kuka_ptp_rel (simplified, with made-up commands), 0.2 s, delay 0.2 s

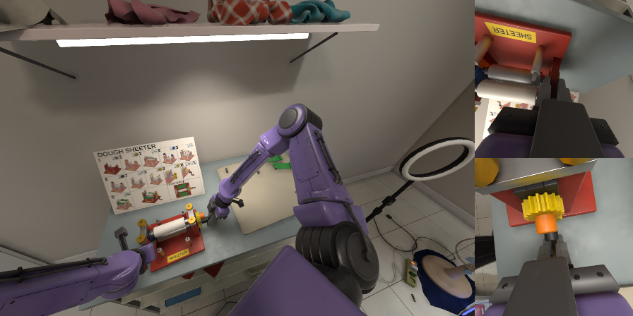R joints 121 41 16 115 -34 -10 -59, 442 -197 41, 17 45 -88, 94 -34 0, 13. L joints 122 7 32 118 29 40 112, 484 45 90, 54 -19 -82, 34 94 0, 16. Torso joints 795. Base. Head -42 42. Camera 112 -55 718, 55 -50 -67, -67 -74 0

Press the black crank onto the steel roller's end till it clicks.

R: PTP_REL {A1 0.08, A2 -0.48, A3 0.04, A4 0.13, A5 0.11, A6 0.29, A7 0.21}
R: GRIP(0.4)
L: PTP_REL {A1 0.03, A2 0.06, A3 0.03, A4 0.09, A5 -0.05, A6 0.08, A7 -0.01}
L: GRIP(0.2)
